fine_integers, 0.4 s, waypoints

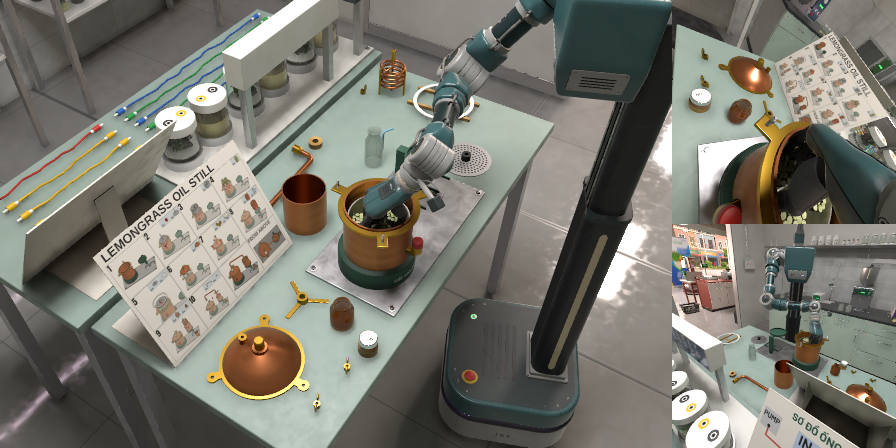R 401 209 152, -2 -10 -100, 93 37 -6, 36, tips 16 11 124, 15 81 125, 6 43 74, -10 41 64, -22 40 58. Base. Camera 296 1224 1250, 14 -67 -73, -98 -19 -1
40091,20935,15183,17321,25741,-1434,3589,1551,1135,12417,1521,8118,12537,633,4329,7366,-968,4120,6403,-2195,3981,5769,0,0,0

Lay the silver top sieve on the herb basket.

40089,20879,17055,17320,25742,-1434,2857,1553,1632,12417,1521,7618,12537,634,4331,7393,-967,3986,6600,-2087,3867,6009,-15,20,0
